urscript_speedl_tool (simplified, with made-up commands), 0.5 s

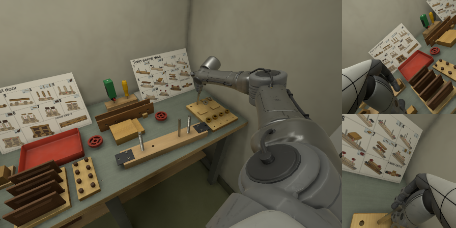R 176 550 874, 0 100 0, -2 0 100, 3, tips 17 39 134, 26 59 136, 7 58 135, -11 44 63. L -520 361 152, 0 100 0, 35 0 -94, 8, tips 17 -33 123, 18 -68 123, 6 -47 80, -11 -43 71. Base. Head -41 40. Camera 1478, 0 65 76, 100 0 0

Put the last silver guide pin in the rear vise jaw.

right: speedl(in_tool([0.012, -0.017, -0.161, 0.00, 0.00, -0.03]), a=5)
right: rq_move(255)
right: set_thumb([0.000, 0.000, 0.000])
right: set_index([0.000, 0.000, 0.000])
right: set_middle([0.000, 0.000, 0.000])
right: set_ring([0.000, 0.002, -0.002])
left: speedl(in_tool([0.000, 0.000, 0.000, 0.00, 0.00, 0.00]), a=5)
left: rq_move(234)
left: set_thumb([0.000, 0.000, 0.000])
left: set_index([0.000, 0.000, 0.000])
left: set_middle([0.000, 0.000, 0.000])
left: set_ring([0.000, 0.000, 0.000])
set_base([0.000, 0.000, 0.000])
set_head([0.00, 0.00])
